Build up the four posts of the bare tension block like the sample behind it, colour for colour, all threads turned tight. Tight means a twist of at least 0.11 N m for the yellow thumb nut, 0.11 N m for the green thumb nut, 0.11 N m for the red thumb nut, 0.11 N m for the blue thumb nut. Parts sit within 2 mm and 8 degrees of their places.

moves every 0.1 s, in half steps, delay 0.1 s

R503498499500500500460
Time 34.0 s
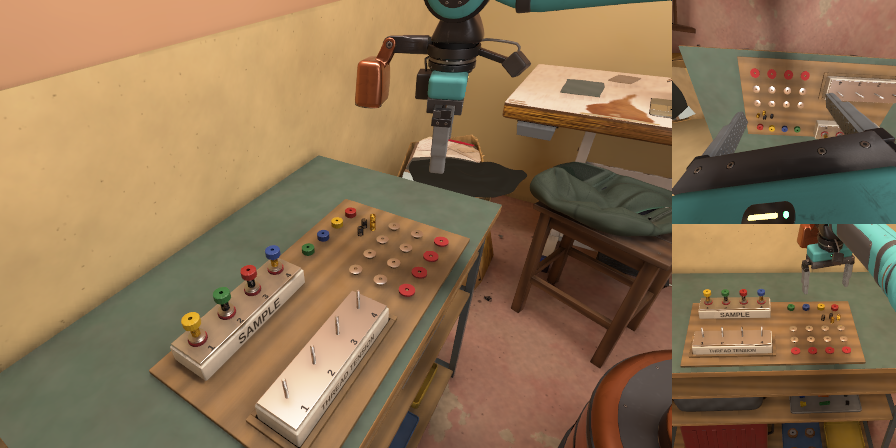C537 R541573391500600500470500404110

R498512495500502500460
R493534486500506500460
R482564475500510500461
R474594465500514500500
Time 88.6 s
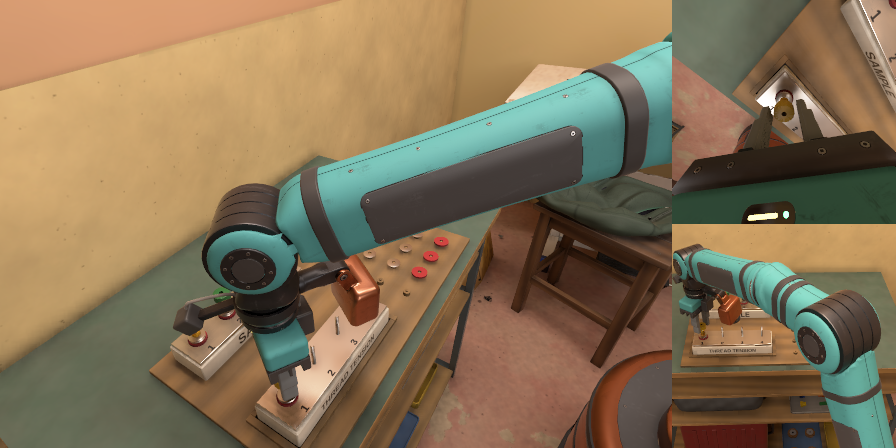C537 R481617322500600500457500590035

R502498501500348500500
R502498501500346500500
R502496501499346502500
R502496501499346502500
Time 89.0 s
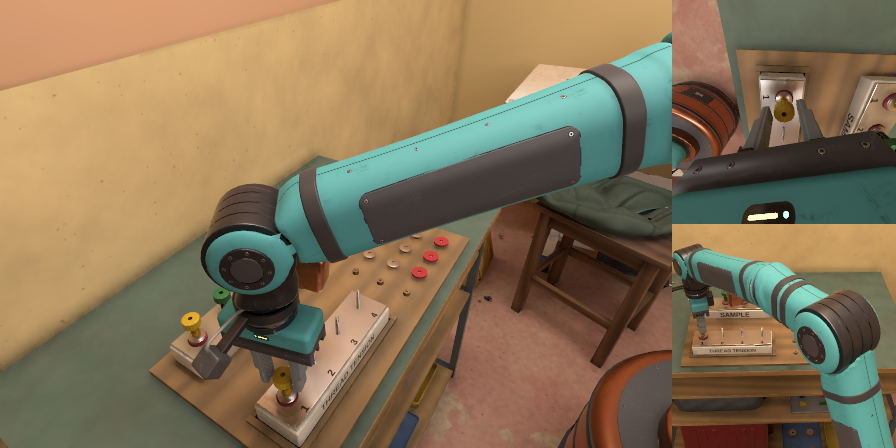C537 R481617322501600500402501522035

R502496501499346502500
R502496501499348502500
R502498501500346500500
R502498501500346500500
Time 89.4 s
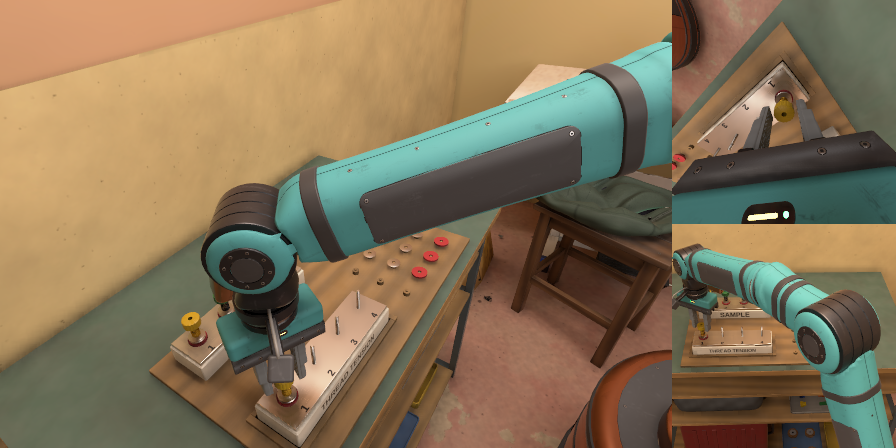C537 R481617322500600500419500442035

R504498502500346500500
R504496502499348502500
R504496502499348502500
R501496503499348502500
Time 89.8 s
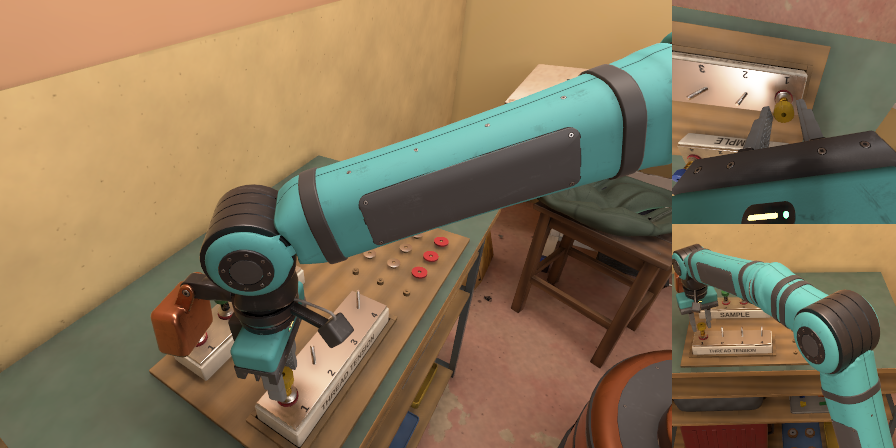C537 R481617322501600500488500401035

R501496503500346500500
R501496503500346500500
R502496501500346500500
R502496501500346500500
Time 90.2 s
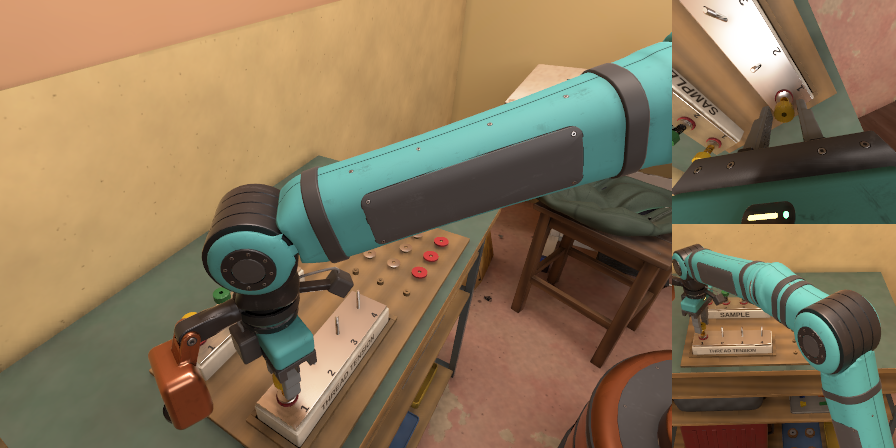C537 R481617322500600500566500425035

R502498501500346500500
R502498501500346500500
R502498501500346500500
R502496501501348498500
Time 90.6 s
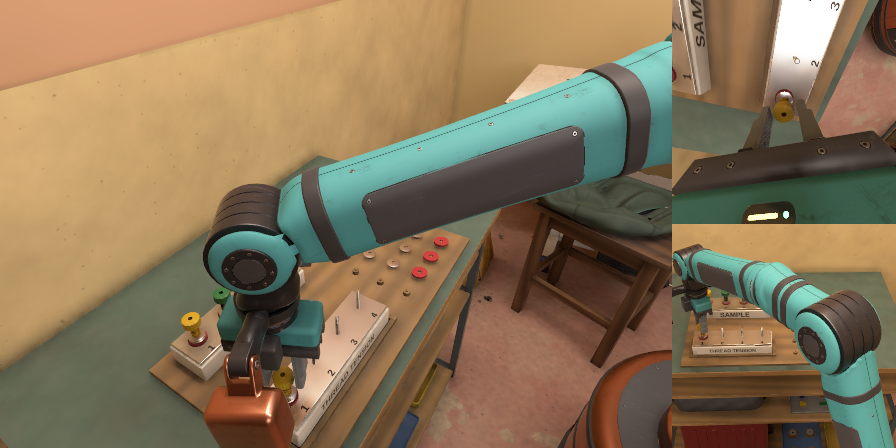C537 R481617322499600500600501498035

R502496501501348498500
R502496501501348498500
R502498501500346500500
R504498502500370500500
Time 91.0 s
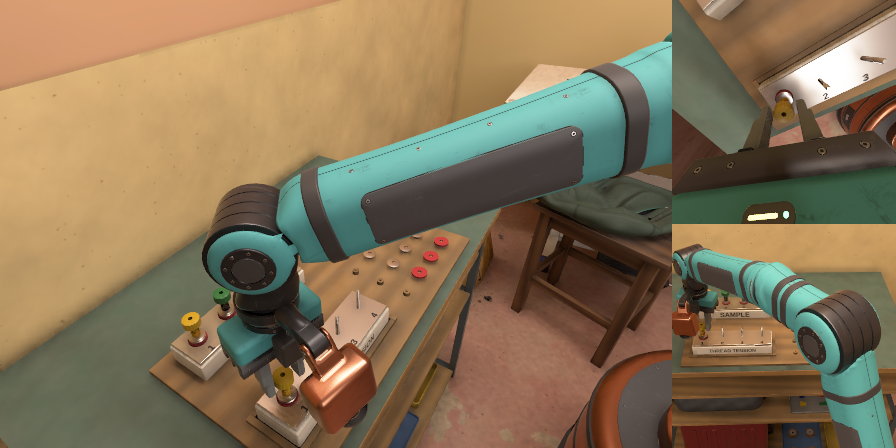C537 R481617322500600500569500573035

R502498501500416500500
R502496501500460500500
R502496501
R502496501500498500465
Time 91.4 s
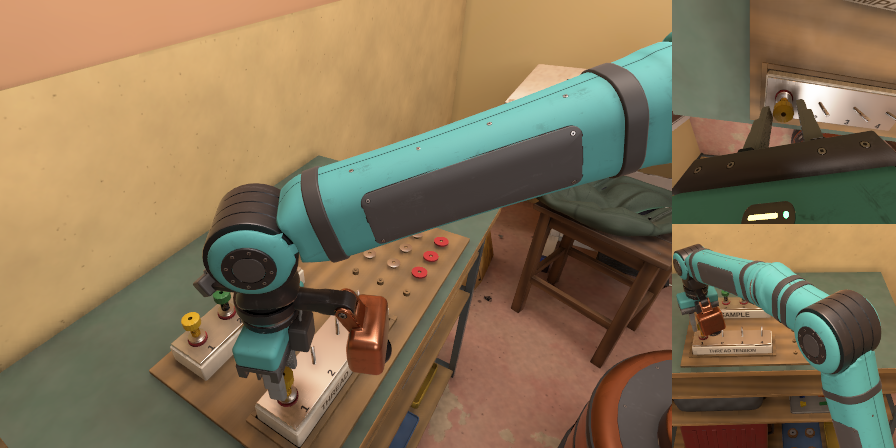C537 R481617322500600500519500598035

R504496502500500500500
hold
hold
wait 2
R502496501500546500500
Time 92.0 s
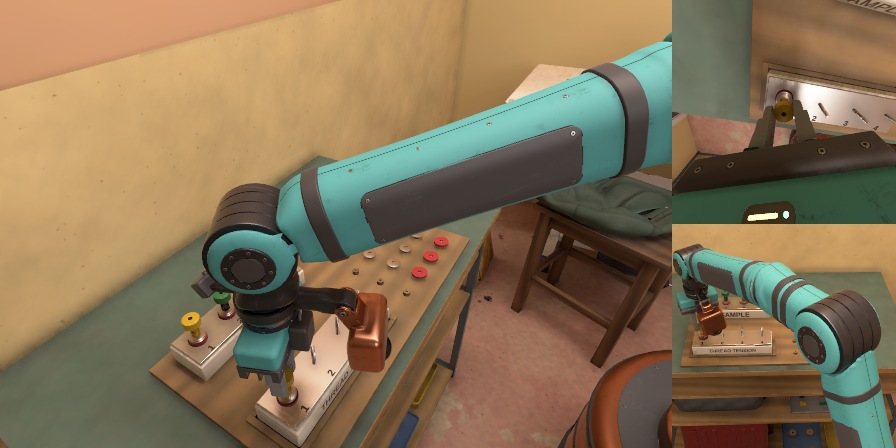C537 R481617322500600500517500598025

R502496501500592500500
R502496501500634500500
R502496501500648500500
R502496501500652500500
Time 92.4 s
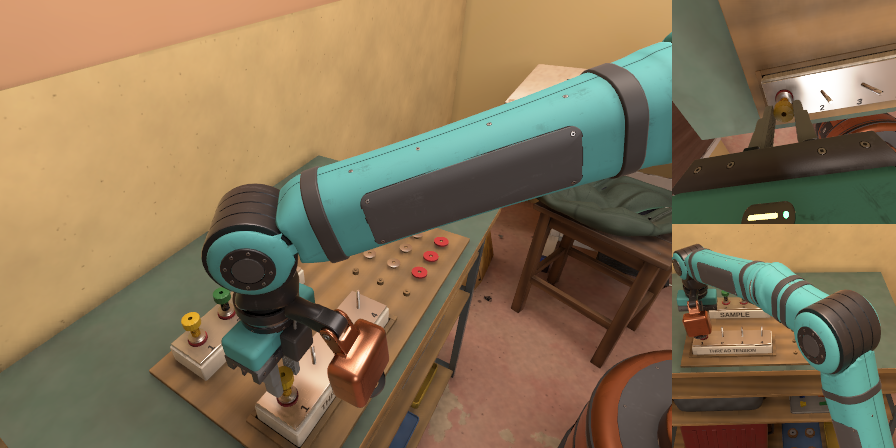C537 R481617322500600500551500586025

R504496502500654500500
R504496502500654500500
R504496502500654500500
R504496502500654500500
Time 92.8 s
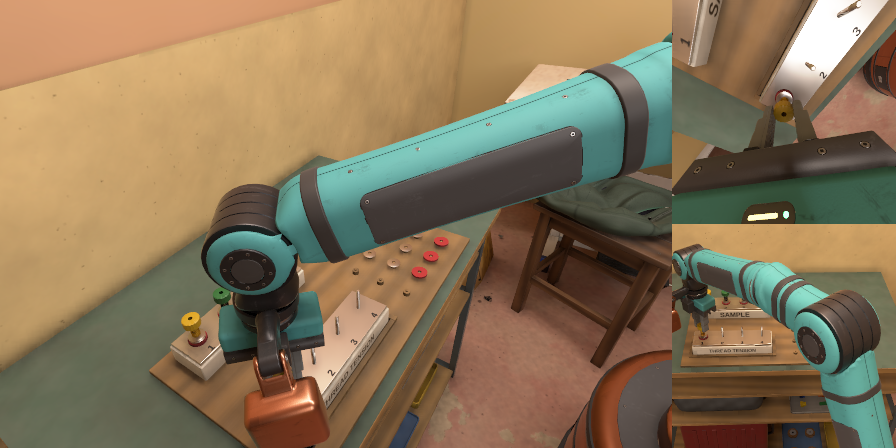C537 R481617322500600500598500520025

R504496502500654500500
R504496502500654500500
R504496502500654500500
R504496502500654500500
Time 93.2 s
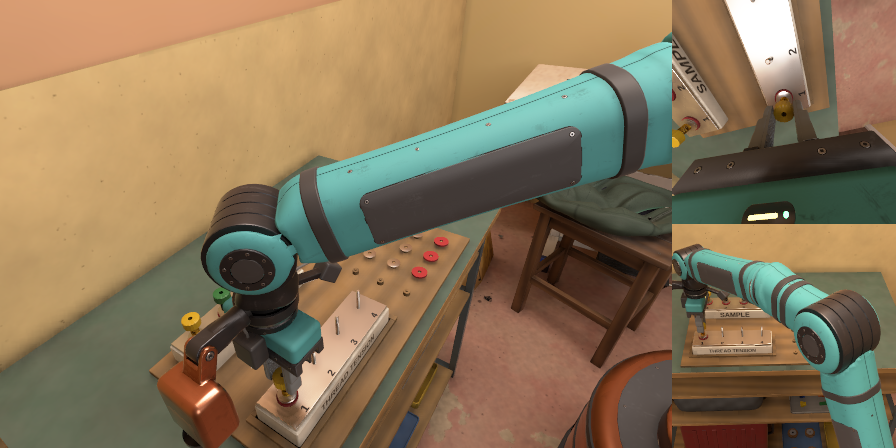C537 R481617322500600500574500432025

R504496502500654500500
R504496502500652500500
R504496502500652500500
R504496502500654500500
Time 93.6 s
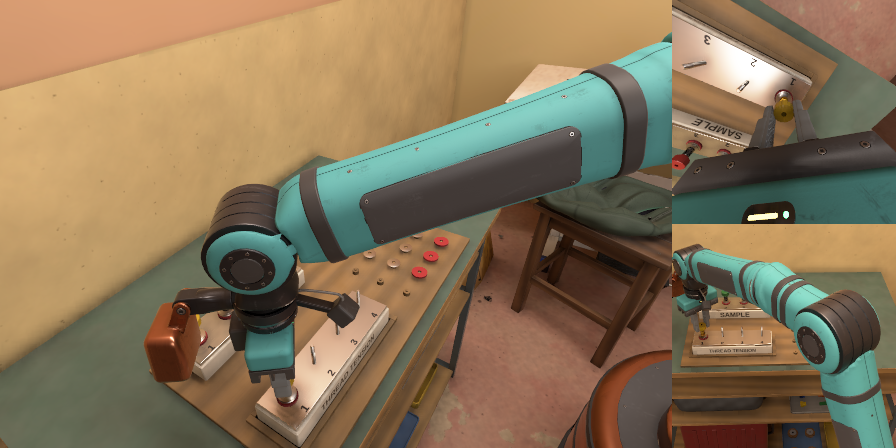C537 R481617322500600500499500400025

R504496502500654500500
R504496502500654500500
R504496502500654500500
R502496501500654500500
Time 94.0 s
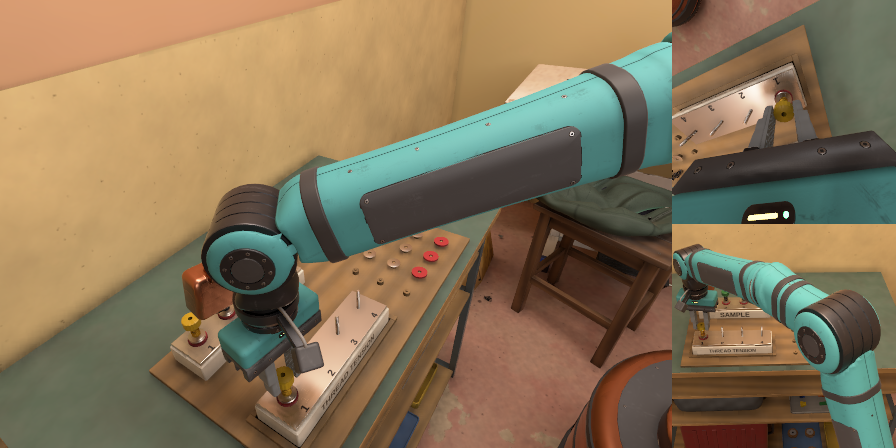C537 R481617322500600500425500433025

R502496501500654500500
R502496501500654500500
R502496501500654500500
R504496502500654500500
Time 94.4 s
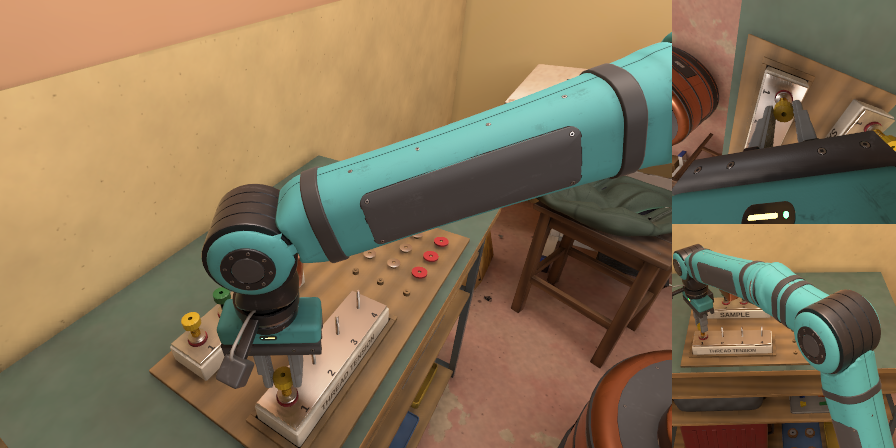C537 R481617322500600500401500511025

R504496502500652500500
R504496502500652500500
R504496502500646500500
R502496501500608500500
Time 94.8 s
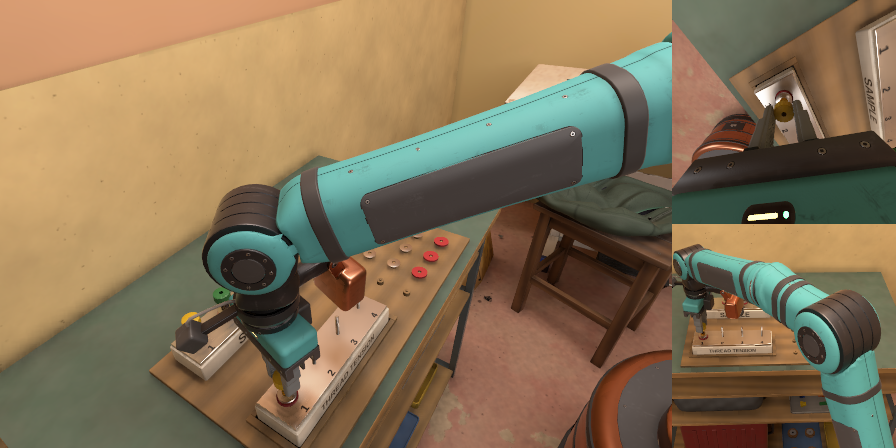C537 R481617322500600500441500581025

R502496501500562500500
hold
hold
hold
